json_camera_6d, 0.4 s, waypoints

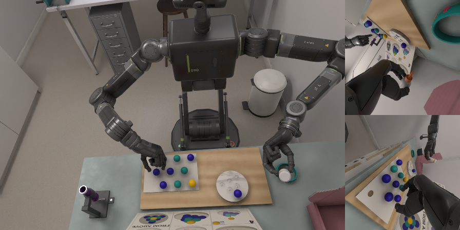R -66 211 909, 16 93 35, 99 -15 -5, 24, tips 15 20 124, 15 75 126, 6 43 74, -10 41 65, -21 40 59. L 364 183 754, 0 77 -64, 85 -34 -41, 27, tips 15 -24 124, 23 -66 126, 7 -66 125, -10 -42 59, -21 -41 54. Base. Camera 930, -13 -56 -82
{"right": {"position": [-0.066, 0.211, 0.909], "rotation": [-0.002, -0.350, 0.937, 0.988, -0.146, -0.053], "gripper": 0.024, "thumb": [0.015, 0.020, 0.124], "index": [0.015, 0.075, 0.126], "middle": [0.006, 0.043, 0.074], "ring": [-0.010, 0.041, 0.065], "little": [-0.021, 0.040, 0.059]}, "left": {"position": [0.364, 0.183, 0.754], "rotation": [0.534, 0.543, 0.649, 0.846, -0.343, -0.409], "gripper": 0.027, "thumb": [0.015, -0.024, 0.124], "index": [0.023, -0.066, 0.126], "middle": [0.007, -0.066, 0.125], "ring": [-0.010, -0.042, 0.059], "little": [-0.021, -0.041, 0.054]}, "base": [0.000, 0.000, 0.000]}

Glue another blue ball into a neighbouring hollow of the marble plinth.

{"right": {"position": [-0.074, 0.216, 0.920], "rotation": [-0.003, -0.354, 0.935, 0.988, -0.144, -0.051], "gripper": 0.024, "thumb": [0.015, 0.020, 0.124], "index": [0.015, 0.074, 0.126], "middle": [0.006, 0.044, 0.074], "ring": [-0.010, 0.041, 0.066], "little": [-0.022, 0.039, 0.059]}, "left": {"position": [0.364, 0.184, 0.754], "rotation": [0.533, 0.543, 0.649, 0.846, -0.343, -0.408], "gripper": 0.012, "thumb": [0.016, -0.030, 0.123], "index": [0.023, -0.061, 0.125], "middle": [0.007, -0.065, 0.126], "ring": [-0.010, -0.042, 0.059], "little": [-0.021, -0.040, 0.054]}, "base": [0.000, 0.000, 0.000]}
